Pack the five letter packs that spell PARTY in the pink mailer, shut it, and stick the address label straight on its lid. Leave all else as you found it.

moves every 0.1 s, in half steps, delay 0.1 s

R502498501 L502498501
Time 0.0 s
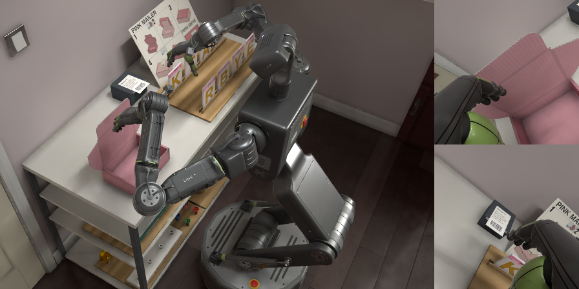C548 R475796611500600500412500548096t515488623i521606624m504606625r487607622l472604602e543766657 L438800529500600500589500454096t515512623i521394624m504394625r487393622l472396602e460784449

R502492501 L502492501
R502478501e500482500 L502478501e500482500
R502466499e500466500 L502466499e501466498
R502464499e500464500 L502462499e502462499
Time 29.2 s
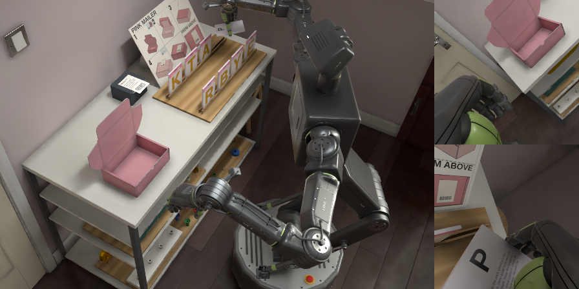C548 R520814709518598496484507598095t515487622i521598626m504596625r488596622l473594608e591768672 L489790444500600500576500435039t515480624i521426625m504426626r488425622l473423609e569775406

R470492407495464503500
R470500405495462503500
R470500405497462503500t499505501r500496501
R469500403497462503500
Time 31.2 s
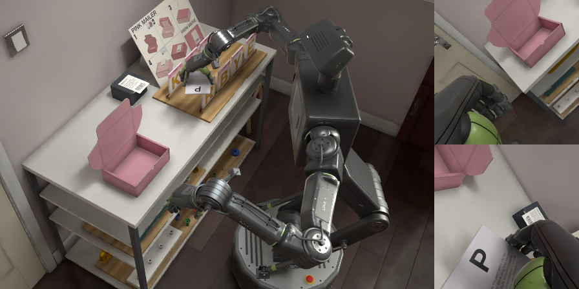C548 R488814609507600505400507500095t515487622i520598626m504596625r488596622l473594608e558774665 L489790443500600500576500435039t515480624i521426625m504426626r488425622l473423609e569775406

R464508412497462503500
R461514417497464503500
R461518421495466503500
R458520425495466503500
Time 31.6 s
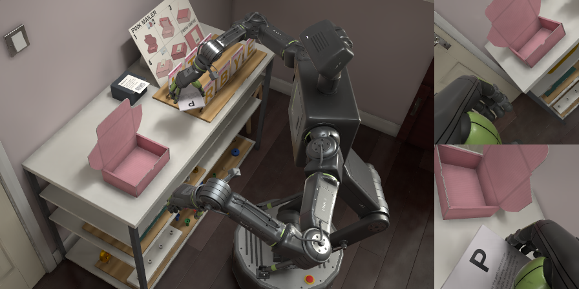C548 R478817587504600505405505468095t515487622i520598626m504596625r488596622l473594608e541778654 L489790443500600500576500435039t515480624i521426625m504426626r488425622l473423609e569775406

R457522428497468503500
R455524430497468503500
R454526432497470503500
R454526432497470503500e456512445
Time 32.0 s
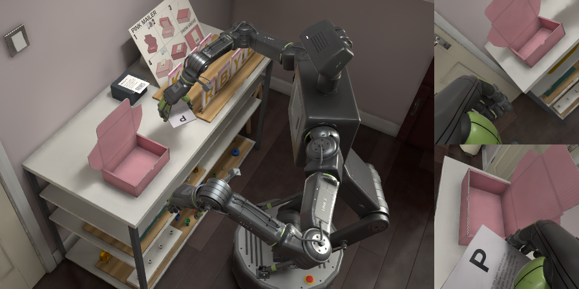C548 R468822570502600503416503445095t515487622i520598626m504596625r488596622l473594608e530782643 L489790443500600500576500435039t515480624i521426625m504426626r488425622l473423609e569775406

R453526433497470503500
R451526433497468503500
R453528433497468503500
R453526433496470505500t499506501r499497500
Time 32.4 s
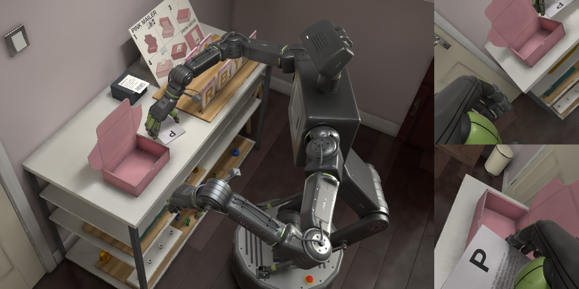C548 R458829555500600502431501427095t515487622i520598626m504596625r488596622l473594608e521785628 L489790443500600500576500435039t515480624i521426625m504426626r488425622l473423609e570775406

R453526433496470505500
R453526433497470503500
R457524437497470503500
R474514463499482504500r501496501
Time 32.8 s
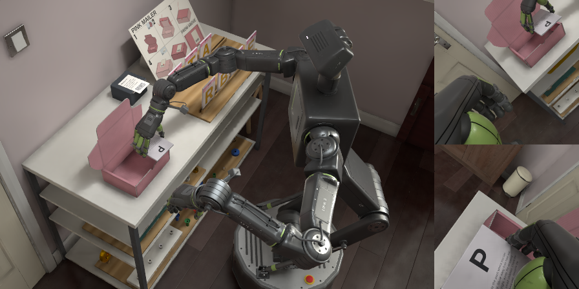C548 R447835539498600499450498413095t515487622i520598626m504596625r487596622l473594608e515788608 L489790443500600500576500435039t515480624i521426625m504426626r488425622l473423609e570775406

R492504491
R501496504499500502500
Rr500498500
hold
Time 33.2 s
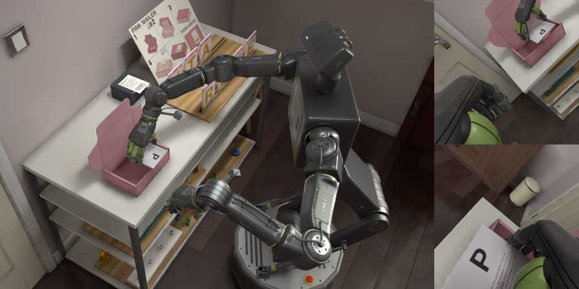C548 R444837536497600499455497411095t515487622i520598626m504596625r488596622l473594608e514789605 L489790443500600500576500435039t515480624i521426625m504426626r488425622l473423609e570775406

hold
hold
R488508511
R474518523501502502500
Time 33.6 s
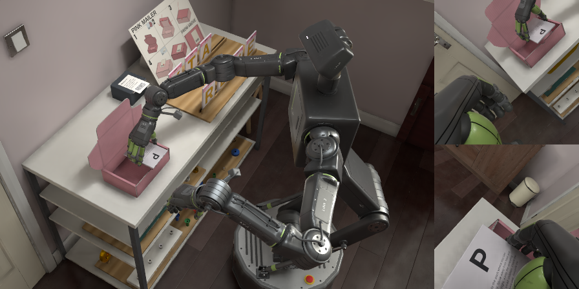C548 R444837536497600499455497411095t515487622i520598626m504596625r487596622l473594608e514789604 L489790443500600500576500435039t515480624i521426625m504426626r488425622l473423609e570775406

R469522526501504502500
R470522522501504502500
R478528516
R489532509
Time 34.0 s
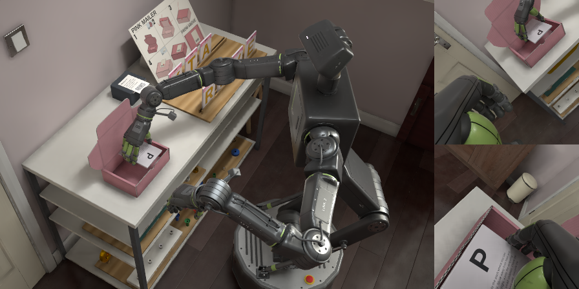C548 R437843541496600500452498412095t515487622i520598626m504596625r487596622l473594608e514790599 L489790443500600500576500435039t515480624i521426625m504426626r488425622l473423609e570775406

R498538506499500502500
R501540502
R501542502
R501544502t497506501i501499500r501497500
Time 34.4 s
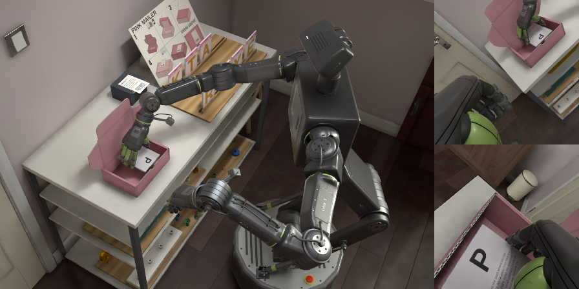C548 R436850542495600500453498412095t515487622i520598626m504596625r487596622l473594608e514793597 L489790443500600500576500435039t515480624i521426625m504426626r488425622l473423609e570775406

R502544501
R502540501t498504500i500499500m500496500
R504524501t500501500i499500500m500499500r500499500l500501500
R503506503t501499500i499501500m500501500r499501500
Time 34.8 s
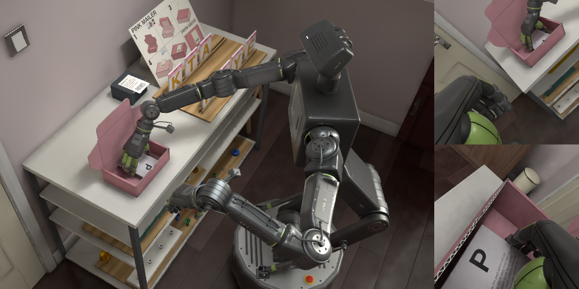C548 R436861542496600500453498412095t515486622i521598627m504596625r488596622l473594608e516797590 L489790443500600500576500435039t515480624i521426625m504426626r488425622l473423609e570775406

Rt501497499i500504499m500504500r499504500l500503499
Rt500495497i500506498m500505500r500504500l500504498
Rt499494496i500510496m500515497r500514497l499513493
Rt499497498m500512497r500513497l500512493
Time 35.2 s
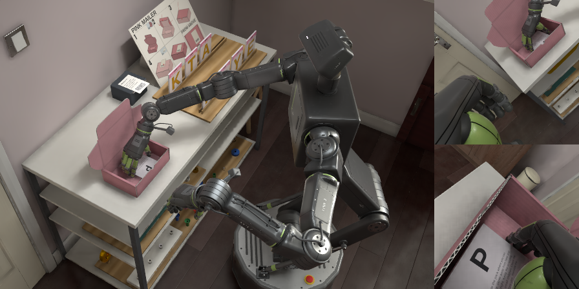C548 R436862542495600500453498412096t516482620i520602626m504600625r487600622l473596606e516797590 L489790443500600500576500435039t515480624i521426625m504426626r488425622l473423609e570775406

Rt500502501i501509496
R504492501i501508496l499506496
R504468499l499504498
R506442500l499504498e493478536
